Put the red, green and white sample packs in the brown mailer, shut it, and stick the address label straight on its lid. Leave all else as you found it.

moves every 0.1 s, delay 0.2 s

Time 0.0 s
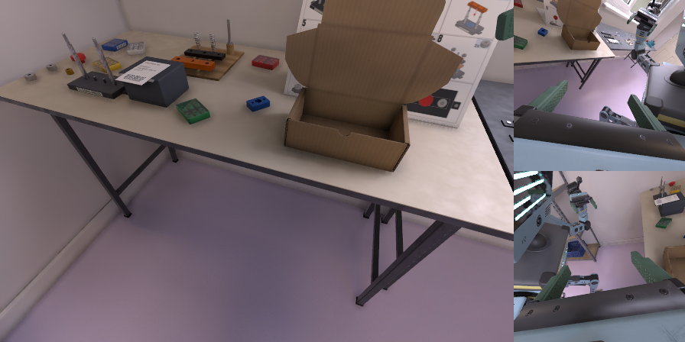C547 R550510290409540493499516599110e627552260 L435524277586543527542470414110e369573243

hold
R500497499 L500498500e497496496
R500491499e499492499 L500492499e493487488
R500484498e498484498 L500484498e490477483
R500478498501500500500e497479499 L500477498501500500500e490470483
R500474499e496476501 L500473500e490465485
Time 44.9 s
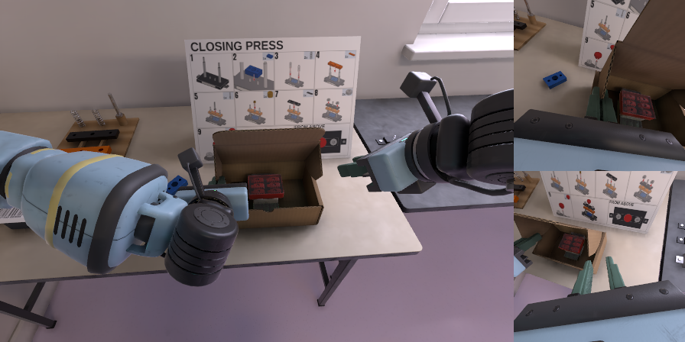C547 R540570321464576554581497558025e630529260 L479589329491549587599499511002e411540293

R507489502494482496500
R502490506495483495503
R496490510496483495500
R491490515496482495504
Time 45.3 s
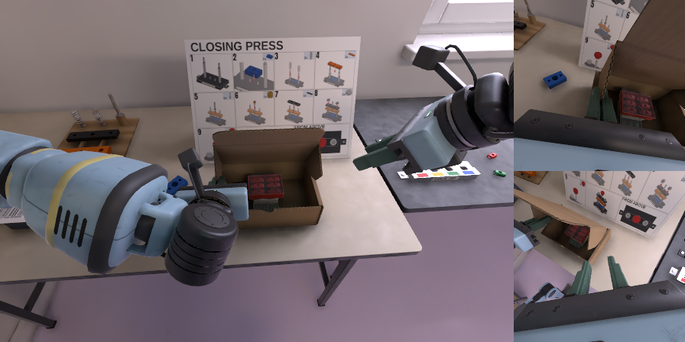C547 R543566321457581539566499575034e631528258 L479589329491549587599499511002e411540293

R486491518497482495500
R484491520498483494505
R484491522498483494500
R483491522497483494504e467489527
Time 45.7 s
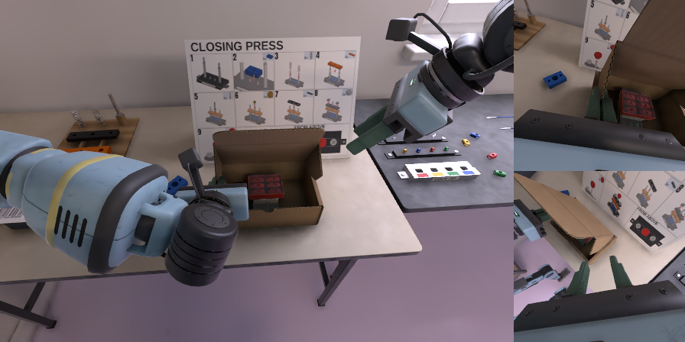C547 R537561329456587522541498591043e621525270 L479589329491549587599499511002e411540293

R482491521497483494500
R477491518498483494507
R469493514499483495500
R461495510500484495507
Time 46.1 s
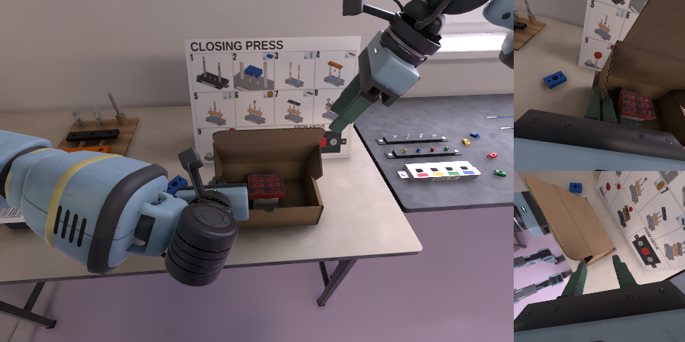C547 R529556337460591507516500599054e606521281 L479589329491549587599499511002e411540293

R455497504500486496500
R457499499500488497503
R466500498500491498500
R480500499500495499500
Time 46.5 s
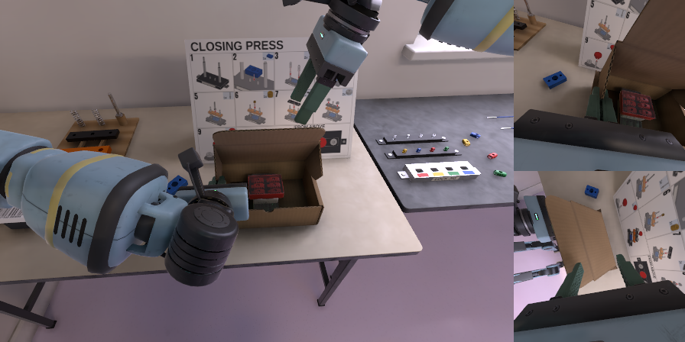C547 R513555339465594499496500600064e591519288 L479589329491549587599499511002e411540293

R492500500
R498501500
hold
hold
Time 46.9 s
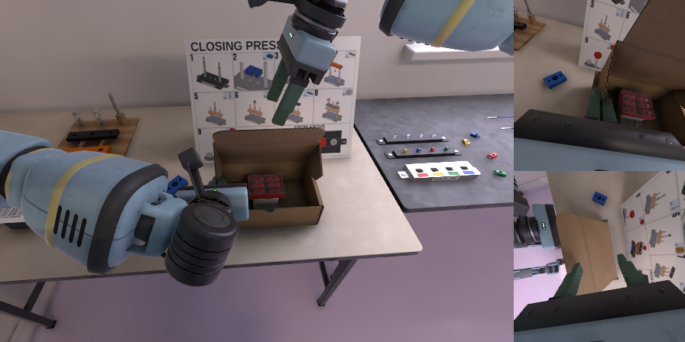C547 R506555339466594497490500599064e581519291 L479589329491549587599499511002e411540293

hold
R501503491
R502507482
R502512480
R502517481500499500500e515502496
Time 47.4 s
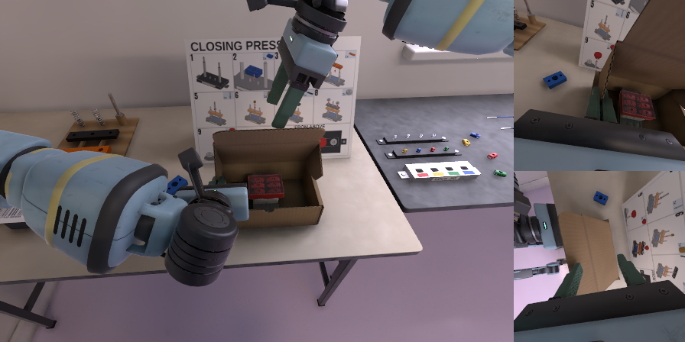C547 R506556335466594497490500600064e584519290 L479589329492549587599499510002e411540293

R501522485e513507497
R501525490e509510499
R501527496
R501527501499500499490
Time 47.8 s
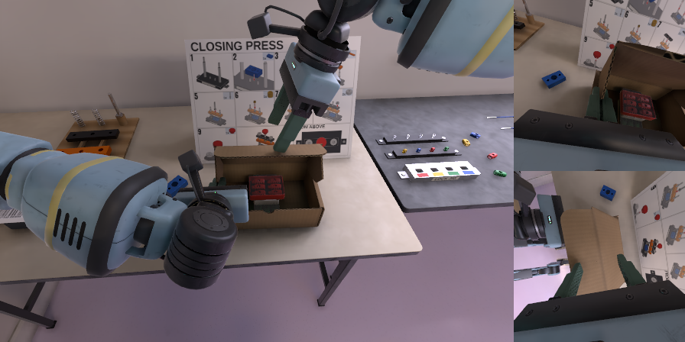C547 R507563329466594497490499599064e589520289 L479589329492549587600499509002e411540293

R500527506
R500525509500499500479
R499520511502500500500
R499517510504500500494
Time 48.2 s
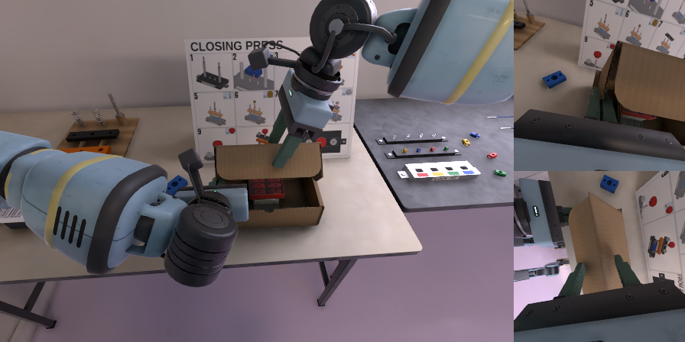C547 R506573330465594496489500599043e589527290 L479589329492550586599499510002e411540293

R499512509505500500500
R500510506505500500494
R500508505506500500500
R500508504506500500500
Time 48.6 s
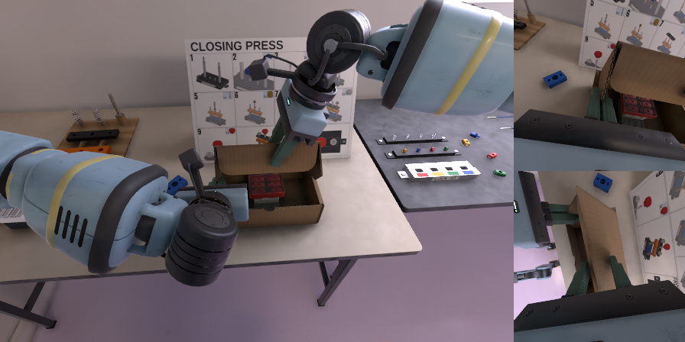C547 R506576334465594503490493599032e590528290 L479589329491550586599499510002e411540293

hold
hold
hold
L500501500499500499520
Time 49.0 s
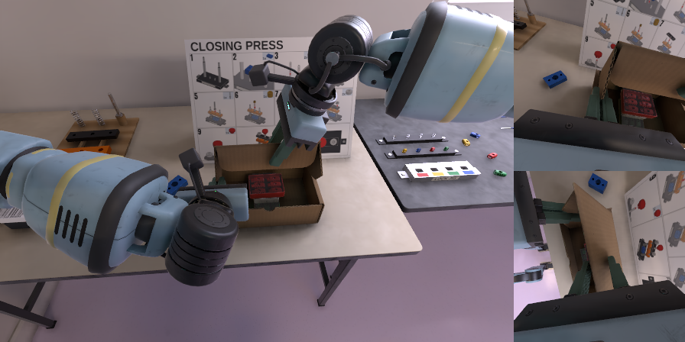C547 R506577334464593508490487599032e591528290 L479589329491550586599500510002e411540293

hold
hold
L500500501499500500500
L500499499
L499493488e503486501
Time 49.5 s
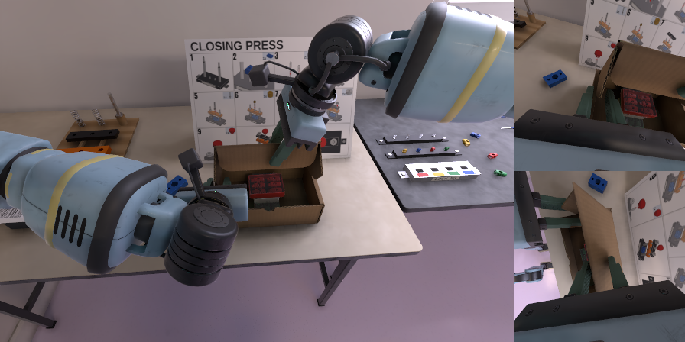C547 R506577334464593508490487599032e591528290 L479590329492551586599499510022e410540293

L498486477e509473501
L496481470e509464501
R500503500501500500504e500505501 L493482472499500500503e506463498
R501506495504500500500e507500497 L484487486497501501500e489473492
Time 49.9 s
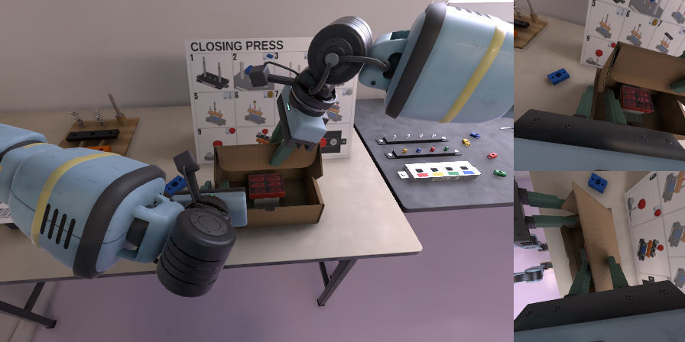C547 R506578335465593508490487599032e591529290 L478586322492551586599499510022e413531293

R501509491508500500505e512495495 L475491504496501500503e467483486
R501513487509500500500 L464497517494501500500e449492478
R501515486509500500503 L457500523493502500504e440493469
R501516487510500501500 L452501519493503500500e440496462
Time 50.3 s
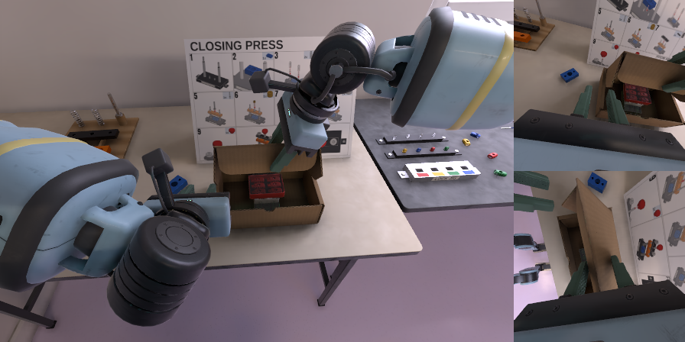C547 R506579333464592514490481598042e594528288 L472581318493553584600499509027e407523290

R502517487509500501504 L448500511493503500500e440500455
R501516488506500500500 L446498502493503499500e442504447
R501518489501500500500 L447501495494502497504e446516442
R501514491495500499500 L449500495497499493500e451523438
